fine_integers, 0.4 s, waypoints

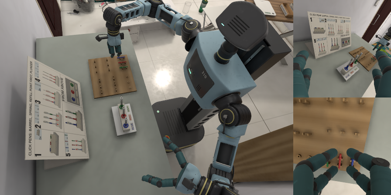R 461 -306 99, 3 11 -99, 10 -99 -11, 15, tips 18 -15 131, 19 16 131, -19 15 131, -19 -16 131. L 434 320 307, 61 -73 -30, -66 -68 32, 112, tips 19 66 131, 19 -66 131, -19 -66 131, -19 66 131. Base. Camera 556 362 875, -23 -41 -88, -96 27 12
46058,-30629,9933,-30250,-1415,-557,1479,1843,-1539,13095,1857,1560,13110,-1857,1549,13122,-1857,-1577,13134,43394,32034,30677,20262,-5545,12662,11170,1857,6609,13104,1857,-6615,13101,-1857,-6614,13101,-1857,6612,13102,0,0,0

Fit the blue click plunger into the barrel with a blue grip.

45785,-33231,5540,-31381,143,1140,1472,1842,-1486,13090,1857,1541,13114,-1857,1591,13163,-1857,-1511,13118,43390,32038,30673,20250,-5557,12671,11170,1857,6612,13103,1857,-6616,13100,-1857,-6616,13100,-1857,6616,13100,-3,2,3
